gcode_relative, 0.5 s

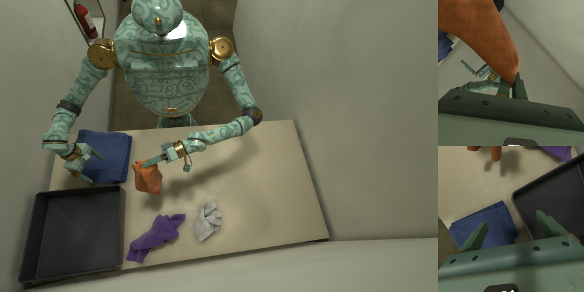R 447 -336 240, 19 28 -94, 96 -27 11, 101. L 502 -93 387, 31 -94 -11, 48 6 87, 7. Base. Camera 807 67 1186, -40 14 -90, 13 99 10

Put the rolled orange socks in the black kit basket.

T2 G91 G1 X17.2 Y37.9 Z40.6 A-1.1 B-13.3 C2.5 S4.5
